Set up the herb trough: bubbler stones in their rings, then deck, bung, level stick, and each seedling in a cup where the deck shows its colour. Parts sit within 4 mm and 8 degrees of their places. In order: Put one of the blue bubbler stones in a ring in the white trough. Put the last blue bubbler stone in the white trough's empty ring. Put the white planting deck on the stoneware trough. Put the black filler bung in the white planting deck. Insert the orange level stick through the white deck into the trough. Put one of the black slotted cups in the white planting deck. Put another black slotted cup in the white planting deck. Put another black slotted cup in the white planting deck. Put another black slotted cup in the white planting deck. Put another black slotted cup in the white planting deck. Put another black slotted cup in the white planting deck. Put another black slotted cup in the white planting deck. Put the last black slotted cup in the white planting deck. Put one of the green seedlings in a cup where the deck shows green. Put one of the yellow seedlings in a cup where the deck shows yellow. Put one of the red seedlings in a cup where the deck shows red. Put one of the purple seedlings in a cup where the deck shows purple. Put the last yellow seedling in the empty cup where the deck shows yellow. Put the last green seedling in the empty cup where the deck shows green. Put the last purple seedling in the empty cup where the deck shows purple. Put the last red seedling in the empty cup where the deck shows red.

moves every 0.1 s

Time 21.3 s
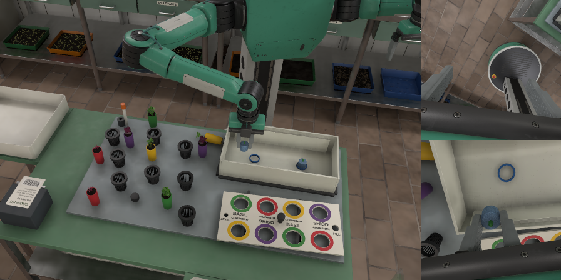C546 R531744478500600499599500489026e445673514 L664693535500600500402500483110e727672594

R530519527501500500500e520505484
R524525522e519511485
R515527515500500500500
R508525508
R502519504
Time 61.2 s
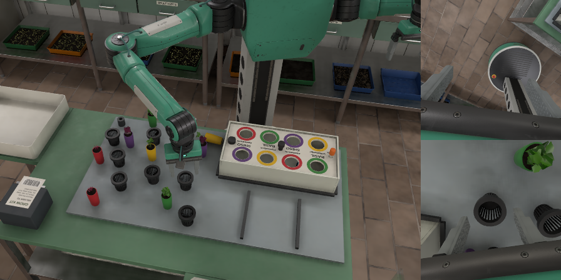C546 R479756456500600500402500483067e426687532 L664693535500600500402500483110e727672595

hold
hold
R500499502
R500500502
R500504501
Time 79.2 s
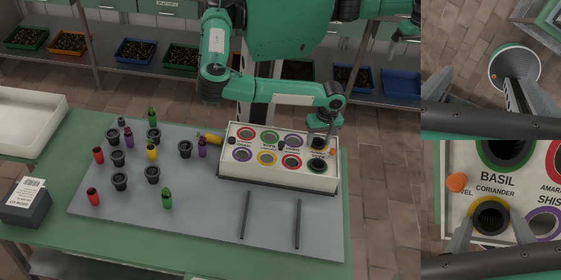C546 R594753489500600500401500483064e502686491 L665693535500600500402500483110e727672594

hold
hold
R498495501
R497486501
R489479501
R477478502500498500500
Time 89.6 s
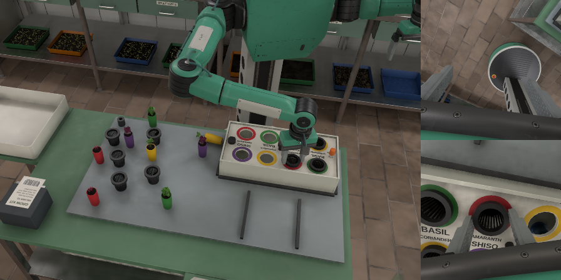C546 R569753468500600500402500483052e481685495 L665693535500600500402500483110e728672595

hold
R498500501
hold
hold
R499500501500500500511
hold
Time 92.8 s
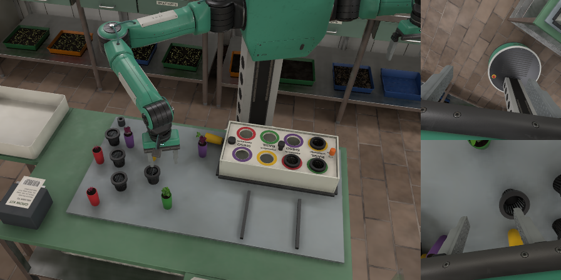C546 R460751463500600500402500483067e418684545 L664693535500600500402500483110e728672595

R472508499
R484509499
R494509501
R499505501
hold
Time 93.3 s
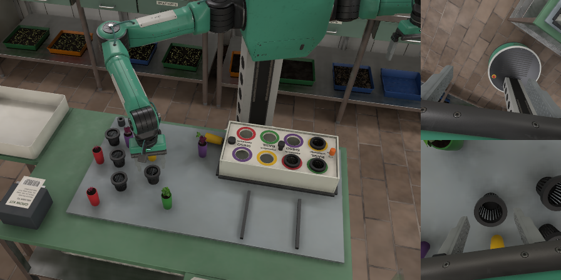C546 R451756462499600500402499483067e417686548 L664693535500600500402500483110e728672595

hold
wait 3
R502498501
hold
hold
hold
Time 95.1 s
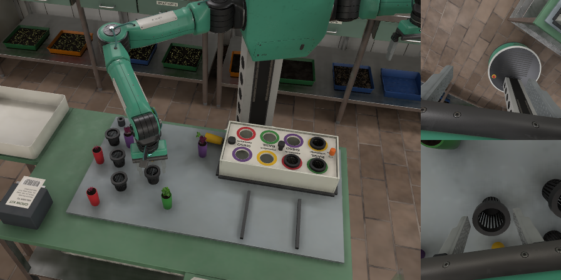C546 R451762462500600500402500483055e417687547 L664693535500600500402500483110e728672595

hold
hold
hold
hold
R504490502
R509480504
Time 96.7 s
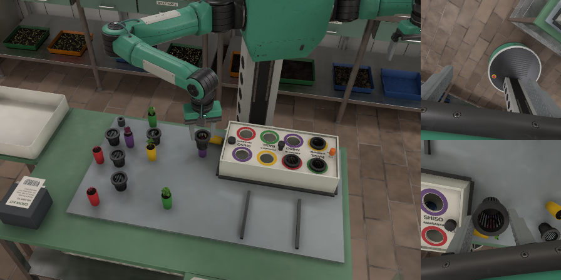C546 R497729474500600500401500483052e424678535 L664693535500600500402500483110e727672594

R552490514
R552493514500500500500
R552496514
R552498514e531493469
R552498514e533492470
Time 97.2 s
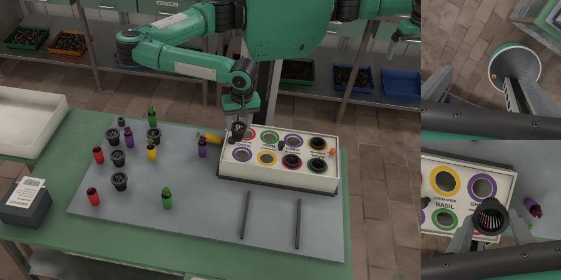C546 R526726481499600500401499483052e438675519 L664693535500600500402500483110e727672594

R552498514e537492470
R551499514500500500500e540494471
R551499514e543496472
R551500513e543496475
R551502513e546496477
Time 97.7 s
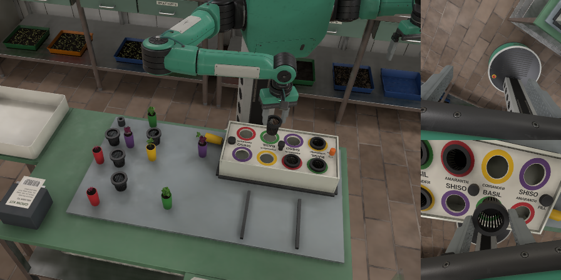C546 R555726488499600500401499483052e461671503 L665693535500600500402500483110e727672595

R549508513
R544514512
R531520509
R518523506
R507519503
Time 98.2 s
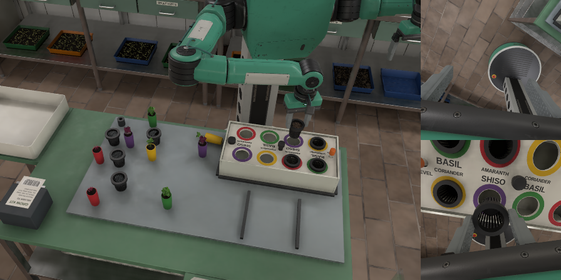C546 R574736493499600500401499483052e481674495 L665693535500600500402500483110e727672595

R501513501
R499507501
hold
hold
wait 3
R498499500
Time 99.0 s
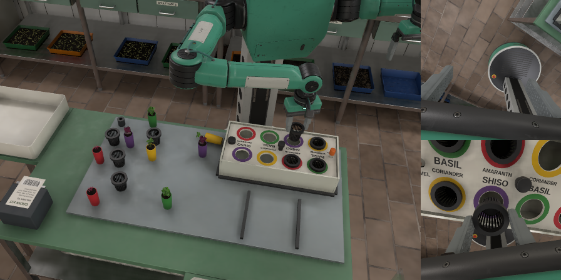C546 R574739493500600500401500483052e481676495 L665693535500600500402500483110e728672595

R497499500
hold
hold
hold
R499504501
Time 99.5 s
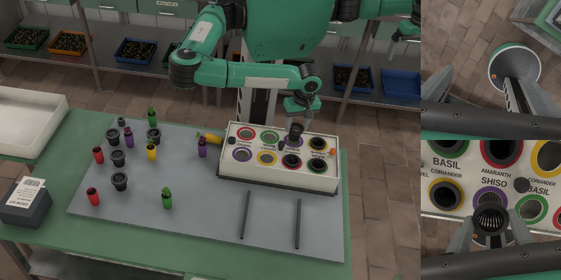C546 R574739493500600500401500483052e481676495 L665693535500600500402500483110e728672595

R499509501
R499513501
R499515500
R499517500
R499518501
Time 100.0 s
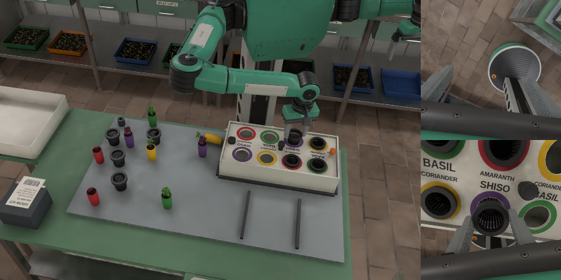C546 R574748493500600500401500483052e481680495 L665693535500600500402500483110e728672595

R499516501
R499512501
R499507501
R499503501
hold
hold
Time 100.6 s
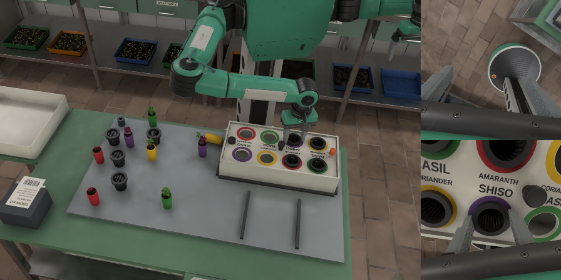C546 R574753493500600500401500483052e482684494 L665693535500600500402500483110e728672595

R499499501
hold
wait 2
R499499501500500500512
hold
hold
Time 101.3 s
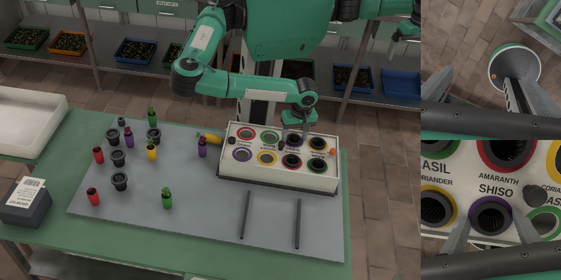C546 R574753493500600500401500483064e482684494 L665693535500600500402500483110e728672595

hold
R498496501
R496488501
R489480502
R476478504
R462481506
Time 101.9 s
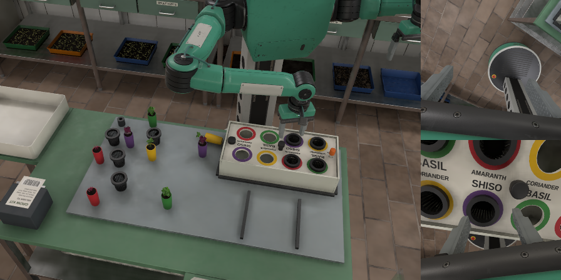C546 R569746493500600500401500483064e476680496 L665693535500600500402500483110e728672595

R451486507
R446491507500500500504
R444495507e450498528
R445497507e450499532
R445498508e452501536
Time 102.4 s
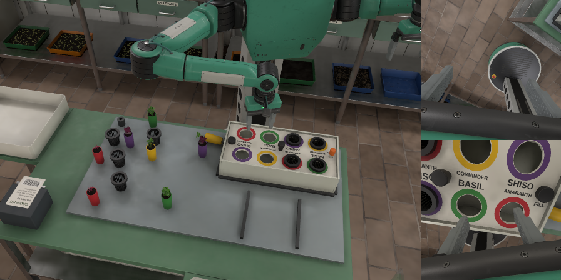C546 R540741496500600500401500483068e448678510 L664693535500600500402500483110e728672595

R444499508e454502540
R444498507
R444498507
R445499508
R446500508
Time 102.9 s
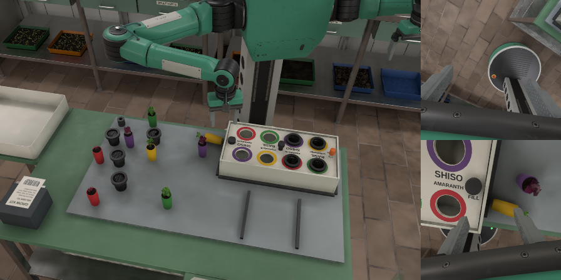C546 R509740500500600500401500483068e423681536 L664693535500600500402500483110e728672595

R445501507500500500500
R445503507
R446505507
R446507507
R446509507500500500500
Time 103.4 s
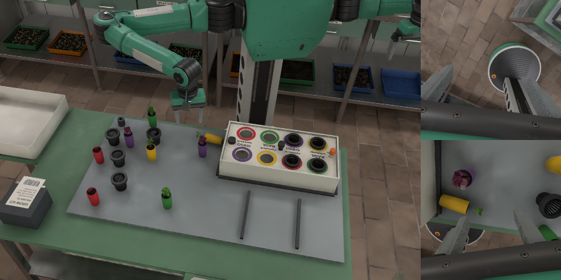C546 R478743504500600500401500483068e410685567 L664693535500600500402500483110e727672594

R447512507
R449514506
R455515506e497505531 Le500500499
R462515505e499506524
R473514503
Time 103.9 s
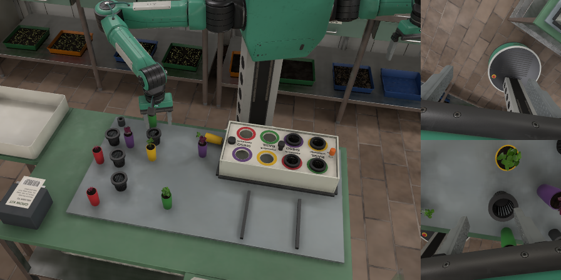C546 R452751507500600500402500483068e407687588 L664693535500600500402500483110e727672594

R486513502
R495509502
R499504501
hold
hold
hold
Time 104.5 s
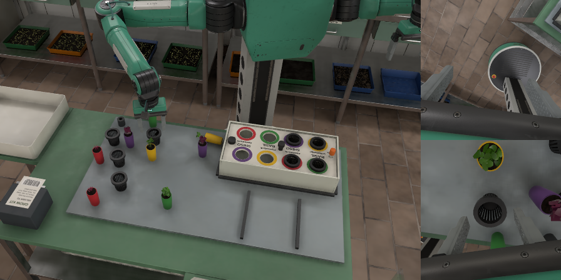C546 R447755507500600500401499483068e407687590 L664693535500600500402500483110e727672594

hold
R501499501
R502499501
R502499501
hold
hold
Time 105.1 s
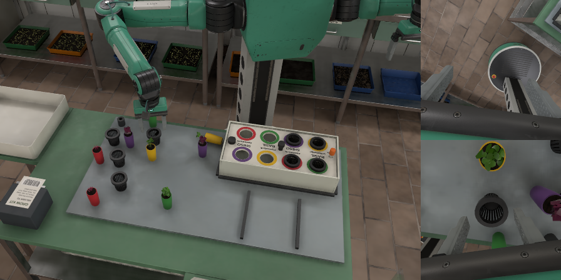C546 R448755507499600500401499483068e407687589 L664693535500600500402500483110e727672594

R500504502
R500510502
R500512501
R500510501
R500507501
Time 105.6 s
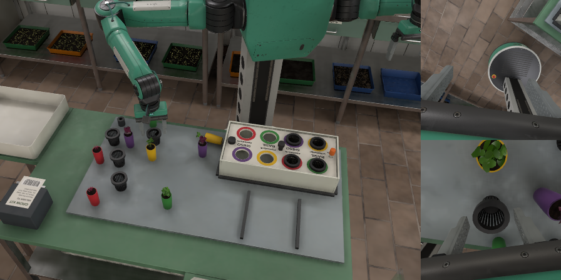C546 R448761507500600500402500483068e407687589 L664693535500600500402500483110e727672594

R500503501
hold
hold
R501499501500500500482
hold
hold
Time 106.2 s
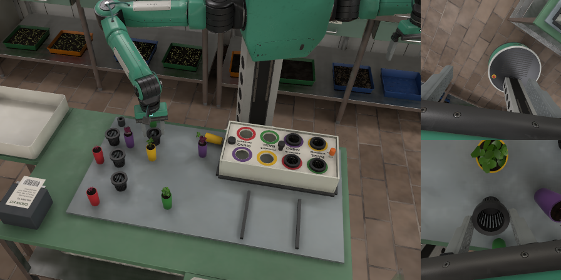C546 R448761507499600500402499483053e407687588 L664693535500600500402500483110e727672594

hold
hold
R500499501500500500496
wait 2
R501489501
R503478500
R510467498
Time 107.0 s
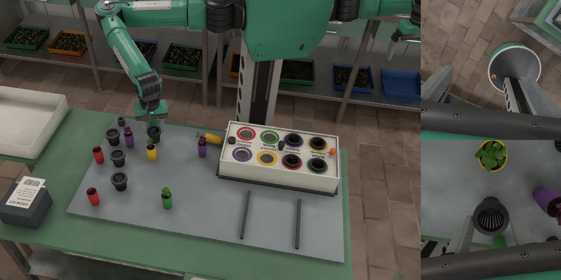C546 R448757507500600500402500483052e407687589 L664693535500600500402500483110e727672594

R518461495
R528460491
R537464488
R543470486
R547475485
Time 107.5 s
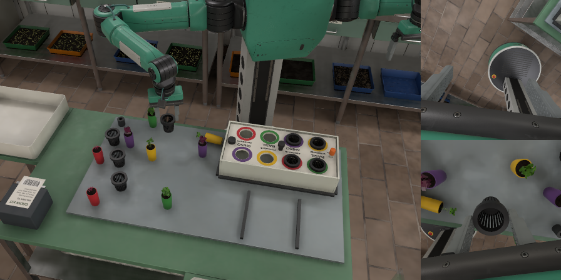C546 R465737501500600500401500483052e408685574 L664693535500600500402500483110e727672594

R549481484
R551486483e517489446
R551492483e520488447
R551495483e525487447
R551499483e527491449
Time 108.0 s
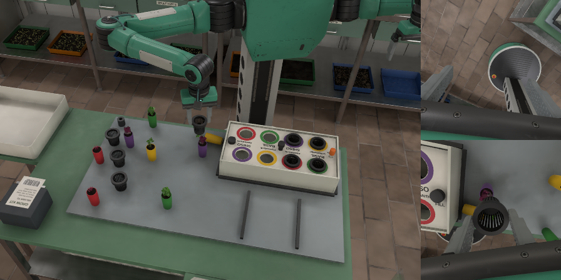C546 R494731491500600500401500483052e418680545 L664693535500600500402500483110e727672594

R552500483
R551503484500500500500
R551503483
R551503483
R551503483e542494461
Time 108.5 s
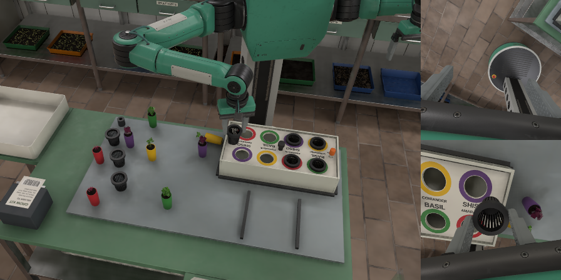C546 R523733481499600501401500483052e438677519 L664693535500600500402500483110e727672595

R550505483
R547505484
R539506487
R530507491
R517509495
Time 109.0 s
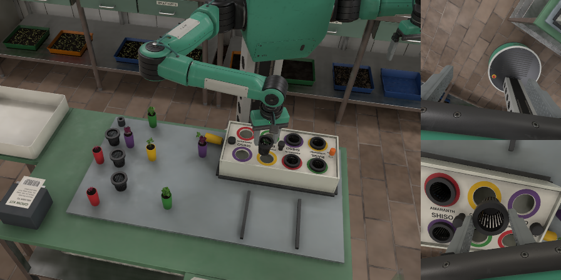C546 R547736473500600501401500483052e459677504 L665693535500600500402500483110e727672594

R506509498
R500505500
R499501501
hold
hold
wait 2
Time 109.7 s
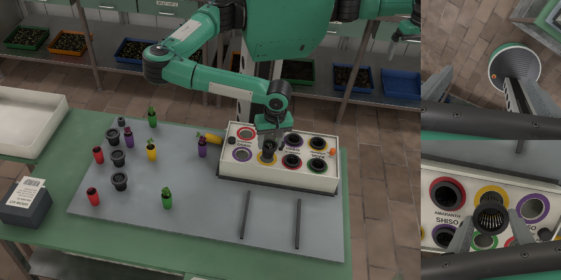C546 R549739472500600500401500483052e461678503 L665693535500600500402500483110e727672595

R498500501
hold
R498499501
hold
hold
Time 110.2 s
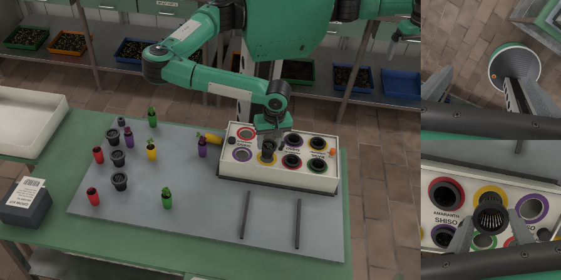C546 R548739472500600500401500483052e460678503 L665693535500600500402500483110e727672595

R499503500
R499508499
R500512500
R500515500
R499518501
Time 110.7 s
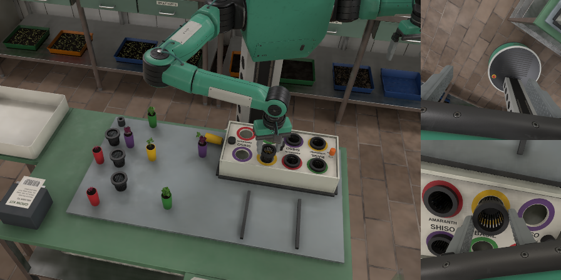C546 R548746472500600500401500483052e461681503 L665693535500600500402500483110e727672595

R499518501
R499515501499500500500
R499511501
R499507501
R499504501
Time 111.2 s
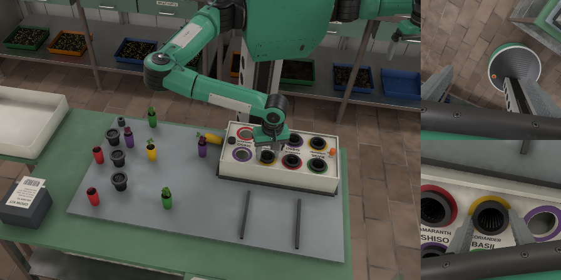C546 R548753472500600500401500483052e461685502 L665693535500600500402500483110e727672595

hold
hold
R500500501500500500512
hold
hold
hold
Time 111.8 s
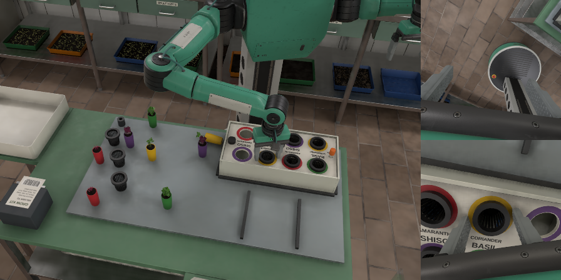C546 R548753472500600500401500483064e461685502 L665693535500600500402500483110e727672595

R498497501
R496490500
R491483500
R479482498e484491509
R465485497e475492515
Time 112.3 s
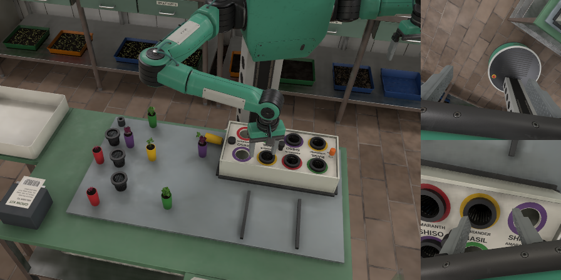C546 R544747471500600500401500483064e457682505 L665693535500600500402500483110e727672595

R454490495e468494521
R448493494500500500504
R446495494
R447497493
R446499493500500500500
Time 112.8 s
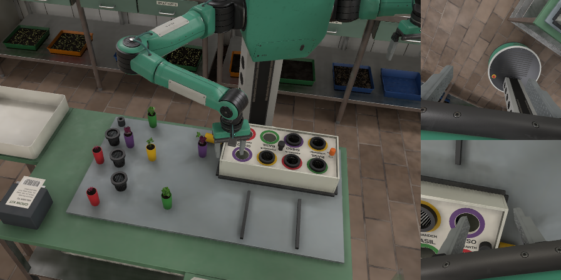C546 R513744467500600500401500483068e438681518 L664693535500600500402500483110e727672595

R446499494
R447500494500500500500e477501526
R447501493e479499526
R447501494
R448502494
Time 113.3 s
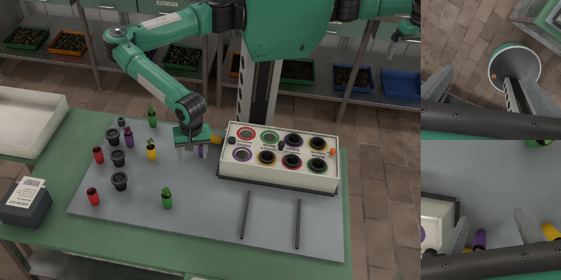C546 R483744463500600500401500483068e425682534 L664693535500600500402500483110e727672594

R448503493500500500500
R447504493
R447504494
R448505494
R447506493e495500510
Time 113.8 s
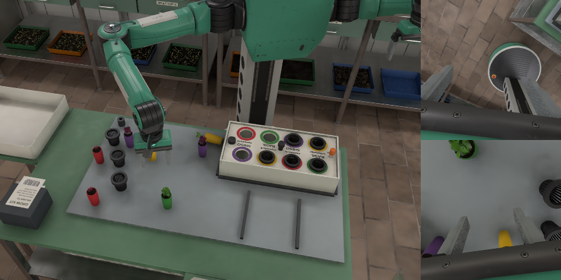C546 R453748459500600500401500483068e418684544 L664693535500600500402500483110e727672594

R448506493e496499508
R451506494499500500500e498500505
R454508495
R460508495
R470508496
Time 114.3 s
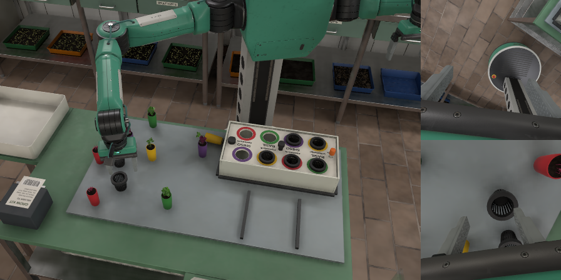C546 R428752455500600500401500483068e417685547 L664693535500600500402500483110e728672595

R483509498
R493508500
R498505501
hold
hold
hold
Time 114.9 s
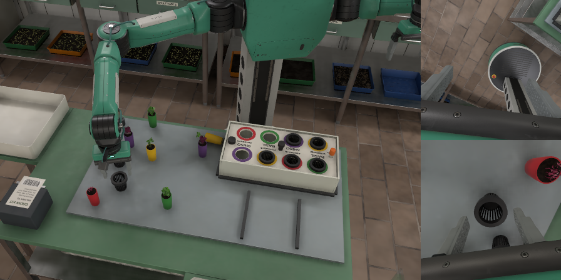C546 R424756455500600500401500483068e417686547 L664693535500600500402500483110e728672595

hold
hold
R502498501
hold
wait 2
R500504501
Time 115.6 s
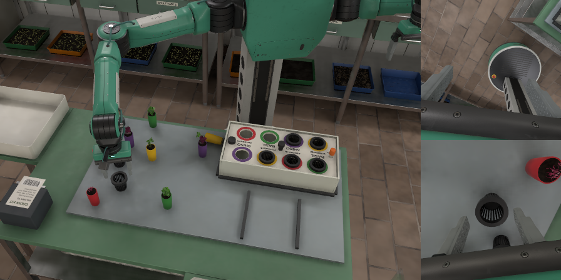C546 R425756455500600500401500483068e417686547 L664693535500600500402500483110e728672595

R500510501
R500512501
R501510501
R501507501
R501503501
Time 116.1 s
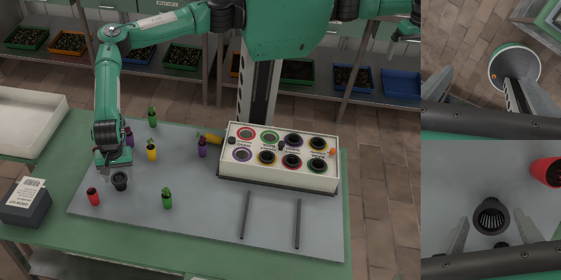C546 R424762455500600500401500483068e418687546 L664693535500600500402500483110e728672595

hold
hold
R500499501500500500482
hold
hold
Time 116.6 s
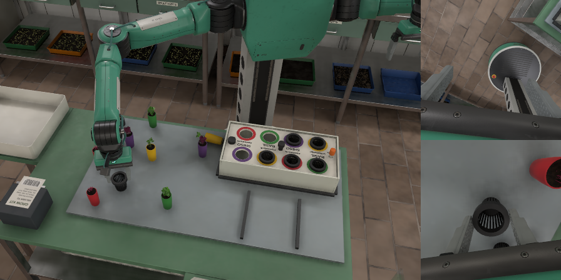C546 R424762455500600500401500483054e418687546 L664693535500600500402500483110e728672595

hold
hold
R501498501500500500496
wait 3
R503489503
R508480504
R520474508
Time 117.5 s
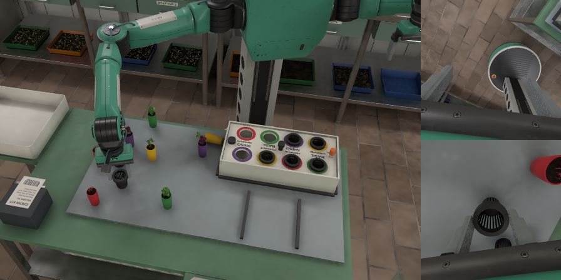C546 R426758455500600500401500483052e417686547 L664693535500600500402500483110e728672595

R532473512
R541473515
R546476516
R548478517
R549480517e503494496
